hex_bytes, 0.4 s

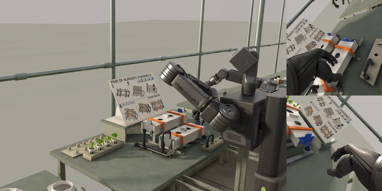R 414 489 2002, -13 99 5, -92 -14 37, 27, tips 12 19 104, 20 59 106, 6 60 106, -8 34 56, -18 33 50. L 333 553 1632, -2 100 1, 43 2 -90, 30, tips 12 -18 104, 20 -61 106, 6 -61 105, -8 -34 55, -18 -33 50. Base. Camera 1545, 0 24 97, 100 -2 0

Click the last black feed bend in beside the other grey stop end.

8018007FF800800800A898008008008008008008008008008008008008008008009488EFA527E88147769FE800800800800800800800800800800800800800800800800800800
